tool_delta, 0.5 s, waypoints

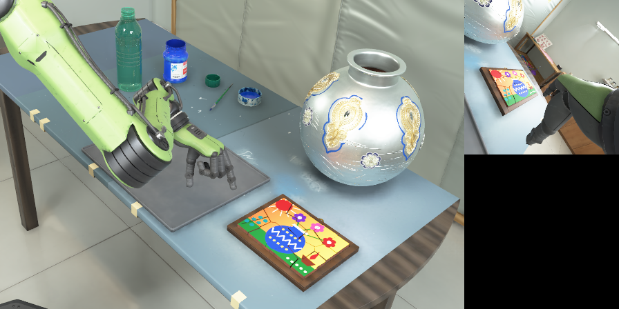R 15 780 987, 17 94 -28, 91 -26 -32, 61, tips 15 -5 124, 15 99 126, 6 43 74, -10 40 66. Base. Camera 932, 5 58 81, 100 -8 0

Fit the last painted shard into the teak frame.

R472469472499510488500t500500500i500500500m500500500r500500500 B500500500
